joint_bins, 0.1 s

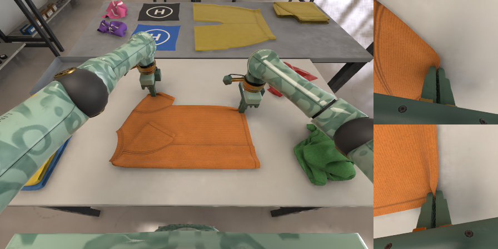R joints 63 29 -56 76 95 -116 -15, 565 -219 14, 1 0 -100, 100 0 1, 3. L joints 83 -2 -74 15 98 -93 -44, 655 142 14, 1 -1 -100, 100 1 1, 2. Torso joints 290. Base. Head 0 56. Camera 155 0 513, 56 0 -83, 0 -100 0

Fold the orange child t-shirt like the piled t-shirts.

128 128 128 128 128 128 128 5 128 128 128 128 128 128 128 4 128 128 128 128 128 128
